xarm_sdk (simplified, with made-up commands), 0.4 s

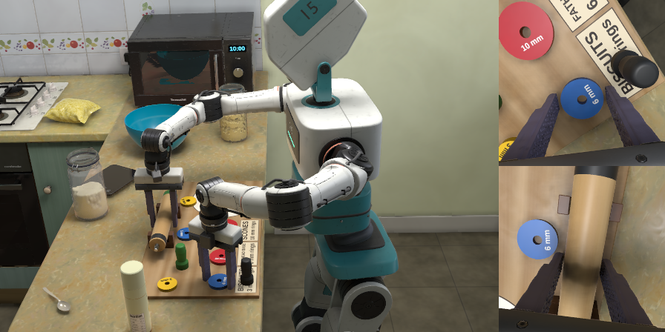R 513 -27 45, 0 1 -100, 99 -15 0, 51. L 377 235 25, 0 0 -100, -80 60 0, 64. Base. Camera 413 1594 1074, -8 -88 -47, -99 11 -4
right.set_servo_cartesian([513.2, -26.9, 45.0, 180.0, -0.3, 81.2])
right.set_gripper_position(340)
left.set_servo_cartesian([377.0, 234.8, 24.6, 179.8, -0.1, -127.0])
left.set_gripper_position(424)
base.move(0.0, 0.0, 0.0)

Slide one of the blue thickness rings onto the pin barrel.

right.set_servo_cartesian([512.6, -27.1, 46.4, 179.7, -0.4, 81.3])
right.set_gripper_position(221)
left.set_servo_cartesian([376.5, 235.0, 26.4, 179.9, -0.1, -127.0])
left.set_gripper_position(298)
